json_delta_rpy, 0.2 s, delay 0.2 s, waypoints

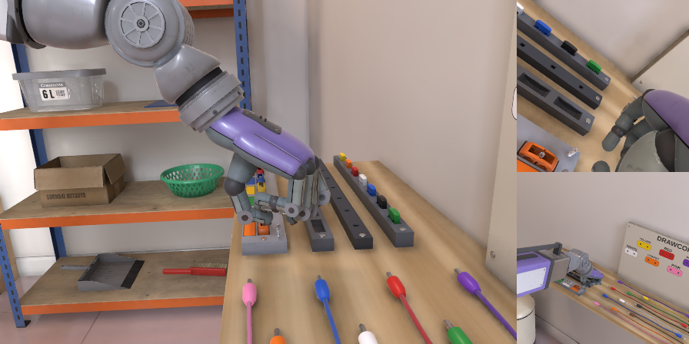R 668 143 37, -3 0 -100, 99 14 -3, 0, tips 17 34 104, 18 62 105, 7 36 86, -9 31 78, -18 32 70. Base. Camera 740 -242 212, -22 94 -28, 98 21 -5

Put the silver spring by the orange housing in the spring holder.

{"arm": {"position": {"x": 0.1, "y": 0.3, "z": -0.8}, "rotation": {"roll": -0.2, "pitch": -0.1, "yaw": 0.0}, "grip": 0.01, "thumb": {"thumb_x": 0.5, "thumb_y": -0.7, "thumb_z": 0.3}, "index": {"index_x": -0.5, "index_y": 0.5, "index_z": 0.0}, "middle": {"middle_x": 0.0, "middle_y": -0.2, "middle_z": -0.5}, "ring": {"ring_x": 0.0, "ring_y": -0.1, "ring_z": -0.5}, "little": {"little_x": 0.5, "little_y": 0.4, "little_z": -0.1}}, "base": {"forward": -0.4, "left": 0.2, "turn_left": 0.0}}
